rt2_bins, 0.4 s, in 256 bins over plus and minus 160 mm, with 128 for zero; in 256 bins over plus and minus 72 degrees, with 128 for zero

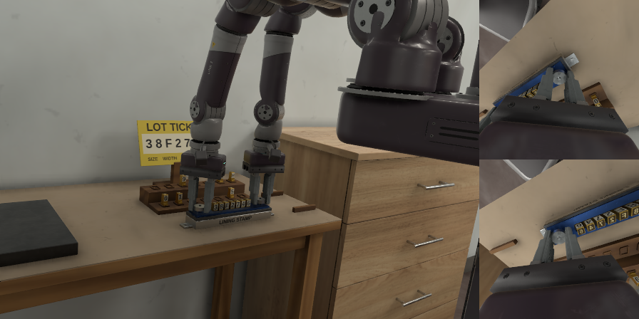R 397 -120 827, 0 0 -100, 60 80 0, 25. L 468 41 828, 0 0 -100, 93 36 0, 25. Base. Camera -81 825 1147, 49 -85 -21, -85 -52 10

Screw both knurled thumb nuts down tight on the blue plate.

0 128 128 128 128 127 43 206 128 128 128 129 128 43 211 128 128 128
